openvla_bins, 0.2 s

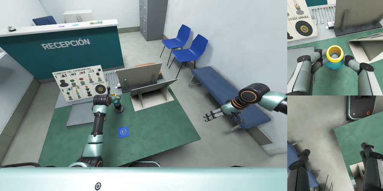R 447 135 586, 0 62 79, -100 0 0, 126, tips 0 -75 146, 12 74 147, -12 74 147. L -235 14 789, -1 -7 100, 100 2 1, 24, tips 0 21 144, 12 -21 146, -12 -20 146. Base. Head 0 52. Camera 834, 0 -61 -79

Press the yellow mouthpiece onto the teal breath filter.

128 128 128 128 128 128 255 128 128 128 128 128 128 128 128 128 128 128 128 128 128 128 51 128 141 132 128 116 132 128 118 131 128 128 128 128 128
